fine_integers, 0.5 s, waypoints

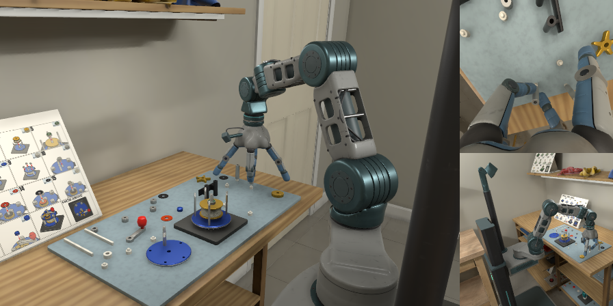R 491 -314 54, 0 0 -100, 45 -89 0, 7, tips 0 -13 157, 106 0 152, 0 13 157, -105 0 152. Base. Camera -105 641 507, 55 -77 -32, -81 -58 2
49078,-31439,5424,30543,7222,-2,737,0,-1319,15674,10608,0,15203,0,1319,15665,-10500,0,15219,0,0,0

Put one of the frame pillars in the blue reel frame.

48319,-29203,9982,30290,8217,-3,0,0,-485,15273,10796,0,15084,0,-62,14915,-10097,0,15416,18,2,-4
